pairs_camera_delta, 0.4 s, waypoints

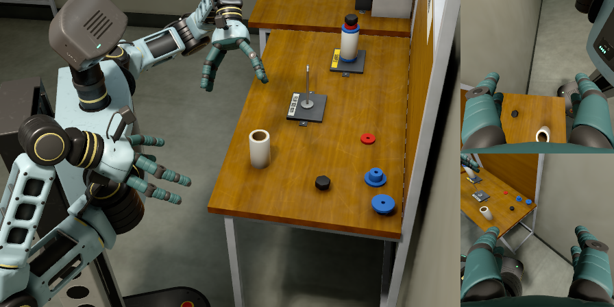R -114 27 1026, 78 22 58, 42 51 -75, 112, tips 19 -66 131, 19 66 131, -19 66 131, -19 -66 131. L 9 -166 1323, 7 99 -14, -95 11 29, 112, tips 19 66 131, 19 -66 131, -19 -66 131, -19 66 131. Base. Camera 1156, -7 -73 -68

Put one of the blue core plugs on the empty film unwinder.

R: position x=+0 y=+0 z=+0 rotation rx=+0.0 ry=+0.0 rz=+0.0 | L: position x=+23 y=+11 z=+13 rotation rx=-1.4 ry=-3.5 rz=-2.7 grip=-17 thumb thumb_x=+0 thumb_y=-12 thumb_z=+0 index index_x=+0 index_y=+12 index_z=+0 middle middle_x=+0 middle_y=+12 middle_z=+0 ring ring_x=+0 ring_y=-12 ring_z=+0 | base forward=+0 left=+0 turn_left=+0.0
